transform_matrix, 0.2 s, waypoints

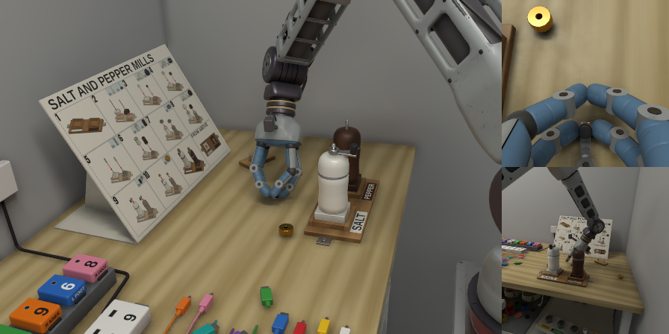R 740 -238 879, -4 50 -87, 100 8 0, 0, tips 19 -4 147, 18 8 147, -18 12 147, -18 -13 147. Base. Camera 435 616 1376, 34 -83 -44, -93 -36 -6
matrix: -0.074 0.996 -0.041 0.740 0.863 0.085 0.497 -0.238 0.499 0.002 -0.867 0.879; gripper: 0.000; thumb: 0.019 -0.004 0.147; index: 0.018 0.008 0.147; middle: -0.018 0.012 0.147; ring: -0.018 -0.013 0.147
base: 0.000 0.000 0.000

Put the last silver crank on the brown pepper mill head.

matrix: -0.155 0.987 -0.050 0.738 0.865 0.160 0.475 -0.239 0.477 0.030 -0.878 0.905; gripper: 0.001; thumb: 0.019 0.000 0.146; index: 0.018 0.003 0.145; middle: -0.018 0.007 0.145; ring: -0.018 -0.007 0.145
